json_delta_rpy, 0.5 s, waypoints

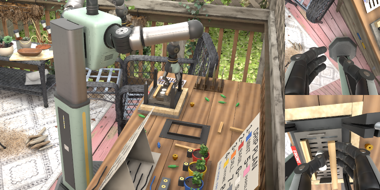R 450 -232 114, 0 0 -100, 51 -86 0, 11, tips 0 -15 144, 23 14 146, 0 14 147, -23 14 146. L 401 178 252, 0 0 -100, -13 -99 0, 28, tips 0 24 145, 23 -22 147, 0 -22 147, -23 -22 147. Base. Camera -1057 -1582 1113, 60 64 -47, 73 -68 2

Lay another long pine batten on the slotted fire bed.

{"right": {"position": {"x": 1.5, "y": -1.4, "z": -20.0}, "rotation": {"roll": 0.0, "pitch": 0.0, "yaw": -0.2}, "grip": 0.00, "thumb": {"thumb_x": 0.0, "thumb_y": 10.7, "thumb_z": -4.2}, "index": {"index_x": 0.0, "index_y": -5.4, "index_z": -2.1}, "middle": {"middle_x": 0.0, "middle_y": -6.9, "middle_z": -2.7}, "ring": {"ring_x": 0.0, "ring_y": -5.6, "ring_z": -2.1}}, "left": {"position": {"x": -0.1, "y": -0.1, "z": 0.1}, "rotation": {"roll": -0.1, "pitch": 0.0, "yaw": 0.0}, "thumb": {"thumb_x": 0.0, "thumb_y": 0.4, "thumb_z": 0.4}, "index": {"index_x": 0.0, "index_y": -0.1, "index_z": 0.1}, "middle": {"middle_x": 0.0, "middle_y": -0.1, "middle_z": 0.1}, "ring": {"ring_x": 0.0, "ring_y": 0.3, "ring_z": 0.4}}, "base": {"forward": -0.1, "left": -0.3, "turn_left": 0.1}}
